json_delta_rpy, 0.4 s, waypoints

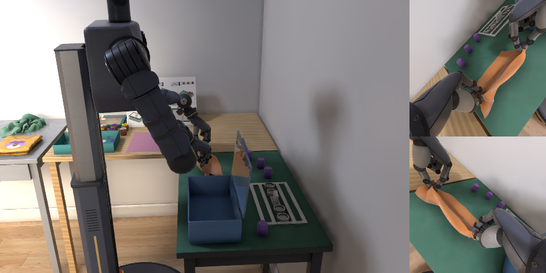R 327 132 72, 3 13 -99, 98 19 5, 0, tips 18 48 121, 25 58 127, 6 51 123, -11 43 56, -22 42 51. L 357 322 72, -12 -5 -99, -88 46 8, 0, tips 16 -45 122, 25 -55 126, 6 -56 125, -10 -43 56, -22 -42 51. Base. Camera 102 -1249 765, 16 91 -38, 98 -18 -1

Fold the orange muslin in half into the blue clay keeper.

{"right": {"position": {"x": -48.2, "y": 7.9, "z": -47.2}, "rotation": {"roll": 0.3, "pitch": 0.3, "yaw": 0.5}, "thumb": {"thumb_x": -2.0, "thumb_y": 5.1, "thumb_z": -2.1}, "index": {"index_x": -3.2, "index_y": -12.9, "index_z": -4.5}, "middle": {"middle_x": 0.3, "middle_y": -2.3, "middle_z": -1.7}, "ring": {"ring_x": 0.3, "ring_y": 0.0, "ring_z": 0.1}, "little": {"little_x": 0.5, "little_y": -0.1, "little_z": 0.1}}, "left": {"position": {"x": -47.8, "y": 7.2, "z": -46.9}, "rotation": {"roll": -0.4, "pitch": 1.3, "yaw": -1.3}, "thumb": {"thumb_x": 0.1, "thumb_y": -7.0, "thumb_z": -2.5}, "index": {"index_x": -2.9, "index_y": 11.3, "index_z": -4.3}, "middle": {"middle_x": -0.4, "middle_y": 7.7, "middle_z": -3.9}, "ring": {"ring_x": 0.1, "ring_y": 0.4, "ring_z": 0.0}, "little": {"little_x": 0.4, "little_y": 0.2, "little_z": 0.3}}, "base": {"forward": -0.1, "left": 0.0, "turn_left": 0.0}}
